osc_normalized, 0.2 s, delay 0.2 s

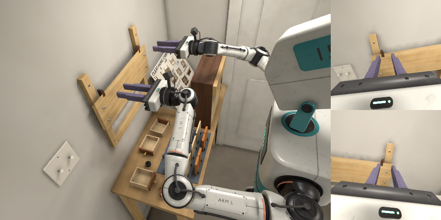R 686 -300 540, 100 3 -5, 3 -100 0, 40. L 675 40 537, 100 5 -5, 5 -100 -2, 40. Base. Camera 224 528 1040, 35 -62 -70, -91 -40 -11

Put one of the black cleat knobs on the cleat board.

[-0.175, -0.077, -0.002, 0.000, 0.000, 0.000, 0.36, -0.167, -0.080, 0.009, 0.000, 0.000, 0.000, 0.37, 0.000, 0.000, 0.000]
